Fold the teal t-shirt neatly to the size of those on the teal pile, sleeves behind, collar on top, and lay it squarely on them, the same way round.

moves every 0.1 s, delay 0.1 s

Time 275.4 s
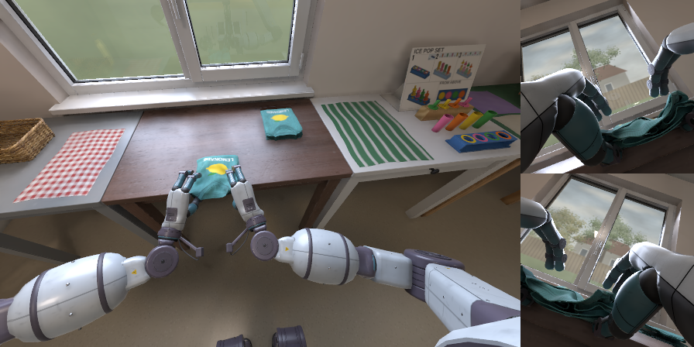C552 R474631343459539582495409541055t522517654i530591655m506592654e612631268 L443631339517539590505591459055t522483654i530409655m506408655e345591222 E492552

Rt499505500i500495500m500495500 Lt500495500i500505500m500505500
Rt499506500i500495500m500495500 Lt500494500i500505500m500505500
Rt500506500i500495500m500495500 Lt499494500i500505500m500505500
R500500500t500507500i500495500m500495500 Lt499493500i500505500m500505500
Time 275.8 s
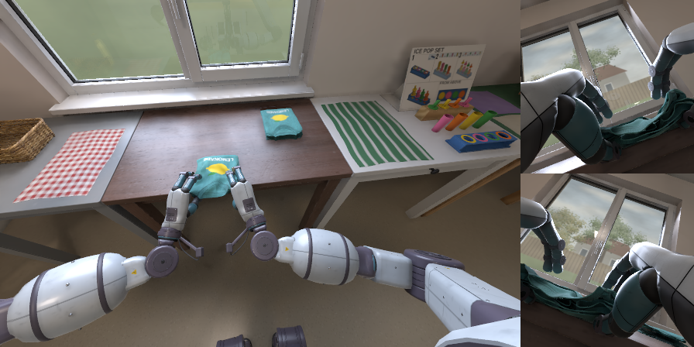C552 R474631343459539582495409541044t521521654i530585655m506586654e612631268 L443631338517539590505591459044t522479654i530415655m506415655e345591222 E492552

Rt500507499i500495500m500495500 Lt499492499i500505500m500505500
Rt500508499i500495500m500495500 Lt500491499i500505500m500505500
Rt500507499i500495500m500495500 Lt500491499i500505500m500505500
Rt500505500i500494500m500495500 Li500505500m500506500
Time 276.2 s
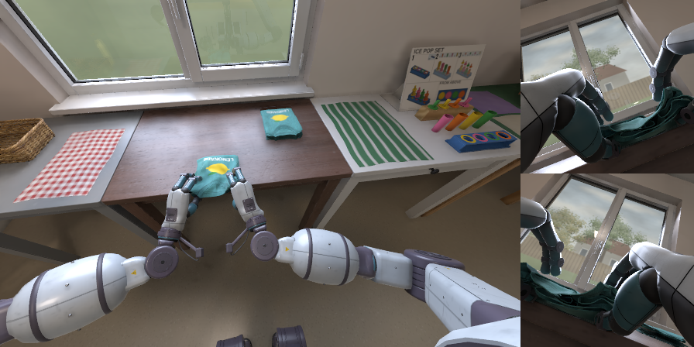C552 R474631343459539582495409541031t522528653i530579655m506579655e612631268 L443631338517540590505591459034t522475654i530421655m506421655e345591222 E492552

Rt500504500i500494500m500495500 Lt500491500i500505500m500506500
Rt500504500i500494500m500495500 Li500506500m500506500
Rt500505500i500494500m500495500 Lt500492500i500506500m500506500
Rt499505500i500494500m500495500 Lt499493500i500506500m500506500
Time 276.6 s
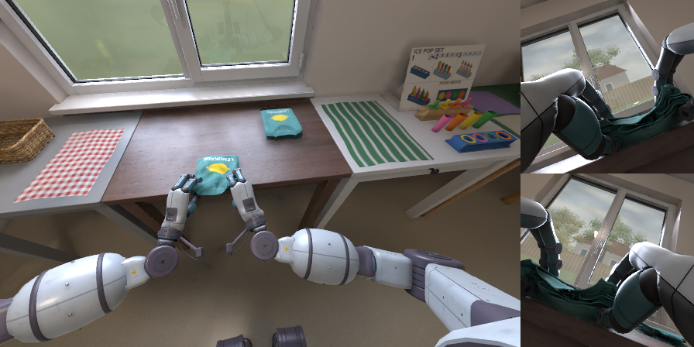C552 R474631343459539582495409541019t522534653i530572655m506573655e612631268 L443631339517540590505591459020t522468654i529427655m506428655e345591222 E492552

Rt499505500i500494500m500495500 Lt499493500i500506500m500506500
Rt500505500i500493500m500495500 Lt500493500i500506500m500506500
Rt500506500i500493499m500495500 Lt500492499i500507499m500506499
Rt500507500m500494500 Lt500492499
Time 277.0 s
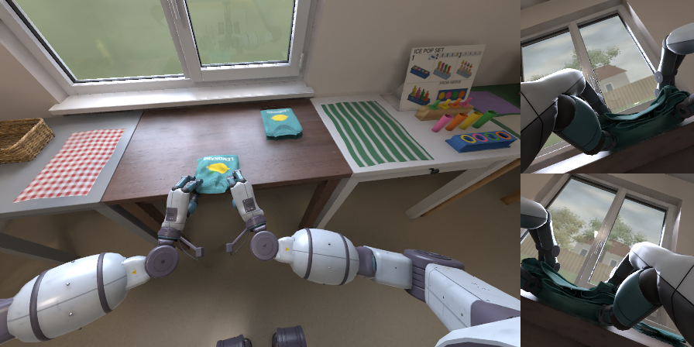C552 R474631343459539582495409541008t521538654i530566655m506567655e612631268 L443631339517539590505591459005t521460654i530434655m506435655e345591222 E492552

Rt500503499i500496499m500497499 Lt500496499i500504499m500501499
Rt501514496i499490496m500495497 Lt501486496i500509497m500504498
Rt502526492i499483494m500492496 Lt502475492i499516494m501508496
Rt503535487i498477490m501489495 Lt504466487i499522490m501512494
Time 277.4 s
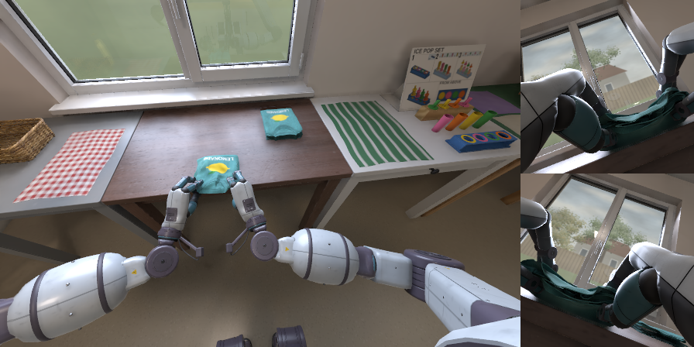C552 R474631343459539582495409541005t522538654i530563655m506564655e612631268 L443631339517539590505591459002t521459654i530437655m506437655e345591222 E492552

hold
Rt503534487i497478490
hold
hold
hold
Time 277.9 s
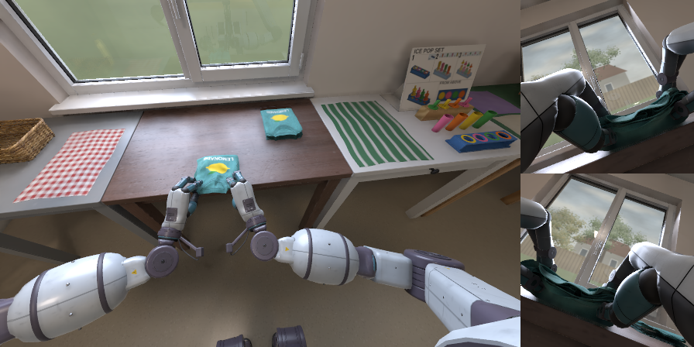C552 R474631343459539582495409541003t522540654i532563655m507563655e612631268 L443631339517539590505591459000t521458654i528437655m506439654e345591222 E492552

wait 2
R500497501 L500497501499500500500
R500494501499500500500e501497505 L499494501498500499500
R500492502498500500500 L499492502498500499500
R499492502497500500500 L499492502498500500500e496492502
R499491502497500499500 L500491502497500500500e497492503
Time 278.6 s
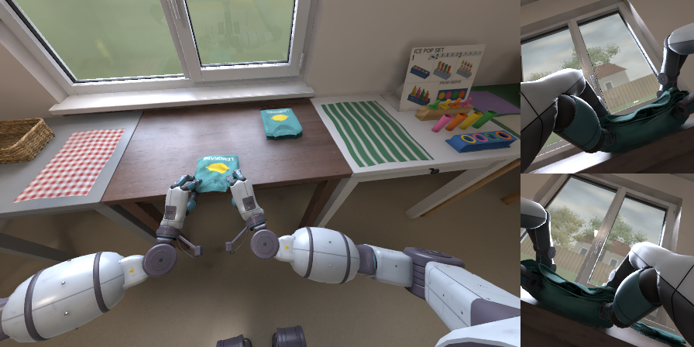C552 R474629343459540582495409542003t522540654i532563655m507563655e612630269 L443629339517541590506590458000t521458654i528437655m506439654e345590222 E492552

R500491503497499499500 L500491502497500499500e496492501
R500490503497499499500 L499490503497500499500
R500490503497500499500 L499489504497500499500
R500489504497500499500 L499489504496500500500
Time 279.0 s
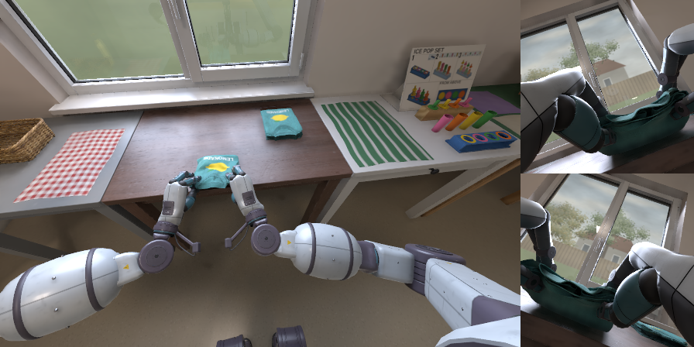C552 R474625344459544580494411546003t522540654i532563655m507563655e613629271 L443626340517544588506589454000t521458654i528437655m506439654e343587223 E492552

R500488505496500500500 L499488504496500500500
R500487506496500500500 L499487505496500499500
R500487505496500499500 L499487506496500499500
R499487505495500499500 L499487506495500499500
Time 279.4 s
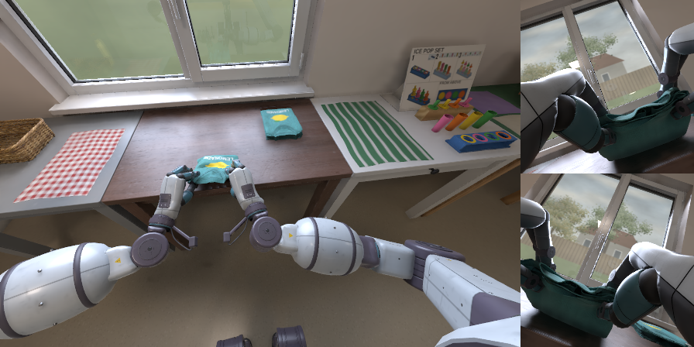C552 R474621346459549577493414551003t522540654i532562655m507563655e612628273 L442621342518549585507586449000t521458654i528437655m506439654e342584223 E492552

R499486506495500499500 L499486506495500499500
R499485507495500499500e498493515 L499485506495500499500
R500484508494500499500e498491516 L500484507494500499500
R500484509494500499500e497491517 L500484509494500500500
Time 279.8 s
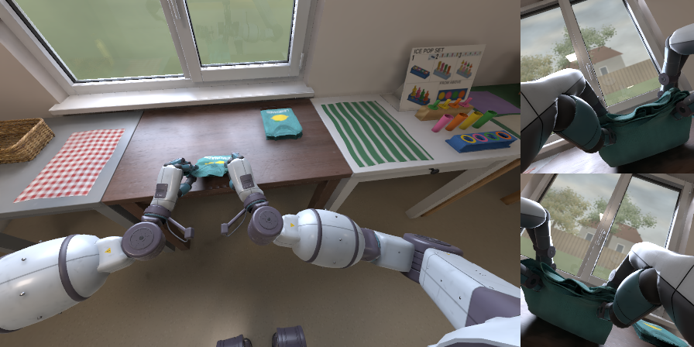C552 R473615349460554574492418556003t522540654i532562655m507563655e611626277 L442616344518555582508582443000t521458654i528437655m506439654e340580224 E492552

R499483510493500499500e496491517 L500483510493500499500
R500483511493500499500e496490518 L499483511493500499500
R500482512493500499500e496489519 L499482513493500499500
R500483512493500499500e496488520 L500483513493500499500
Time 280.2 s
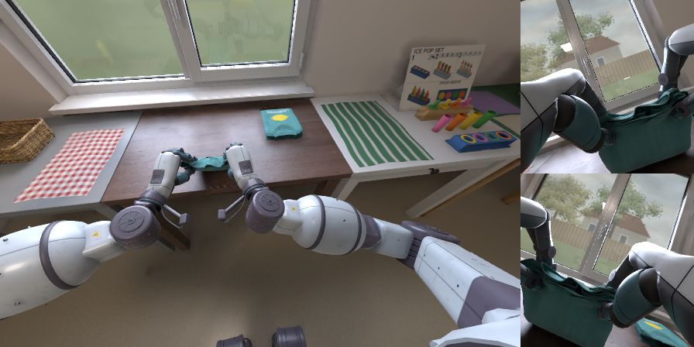C552 R473609352461562568491424564003t522540654i532562655m507563655e610623284 L442609348519562576509576436000t521458654i528437655m506439654e339576227 E492552

R500481513493500499500 L500482513493500499500
R501482514493500499500 L500482514493500499500
R501483514493500499500 L501482515493500499500e499486515
R502482516492500499500 L502482516493500499500
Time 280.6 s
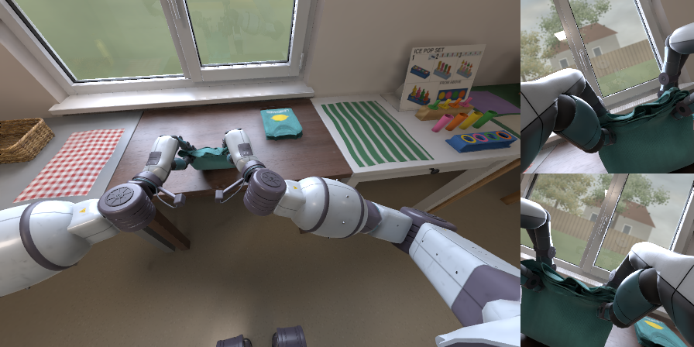C552 R473602357462569562490430571003t522539654i532562655m507563655e608618292 L442602353520569570510569429000t521458654i528437655m506439654e339571232 E492552

R503482517492500499500 L502482517492500500500
R504482519492500498500 L503483518492500499500
R504482520493500498500e498480521 L504482520492500499500
R505482522493500499500t503535487e500479520 L505482521493500499500t504466487
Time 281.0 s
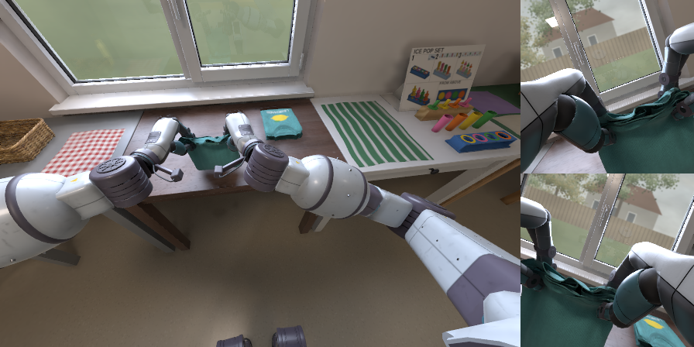C552 R474596364463576554489439578003t522539654i532562655m507562655e606611300 L443596360521576562511561422000t521458654i528437655m506439654e339567239 E492552

R506483522493500499500e501480517 L507482522493500499500
R508483523493500499500e502481515 L507484523493500499500
R509485523494500499500e503482513 L509485523494500500500
R510488523495500500500e505484509 L509488523495500500500
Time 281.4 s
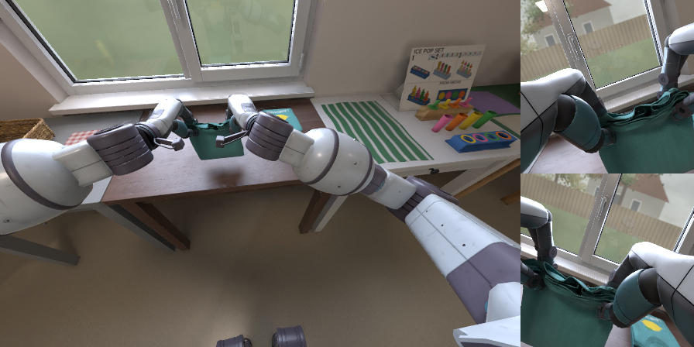C552 R476589373464581546488447584003t522539654i532562655m507562655e606603307 L445589369522581554512552416000t521458654i528437655m506439654e342563250 E492552

R511490523496500500500 L511490523496500500500
R513491523497500500500 L512491523497500499500
R515492524497500499500 L514493523498500499500
R517493525497500499500 L516492525498500500500e515495529
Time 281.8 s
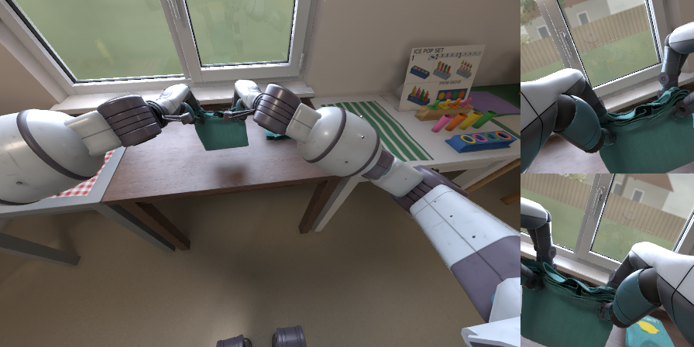C552 R481585383465584541488453587003t522539654i532562655m507562655e608597311 L450585378523585548512547412000t521458654i528437655m506439654e347561261 E492552

R519493526497500500500 L519493526497500500500
R520493527498500500500e511486502 L521493526
R521493527498500500500e512485501 L522494526498500500500
R522493527e512486500 L522494526498500500500
